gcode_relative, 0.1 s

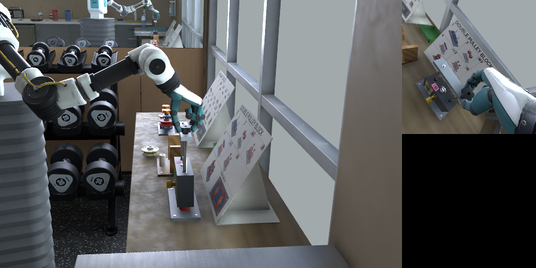R 511 -541 272, 0 0 -100, 99 13 0, 26, tips 15 26 124, 24 67 125, 6 67 124, -10 40 62, -21 39 56. Base. Camera 59 -1771 661, 36 88 -30, 93 -37 2

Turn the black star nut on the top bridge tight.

G91 G1 X-0.4 Y-0.3 Z0.1 A0.0 B0.0 C-10.2 S10.2
M100 (thumb) 0.0 1.3 0.1
M100 (middle) 0.0 -1.1 0.0
M100 (ring) 0.0 -0.1 -1.1
M100 (little) -0.5 0.2 -1.6
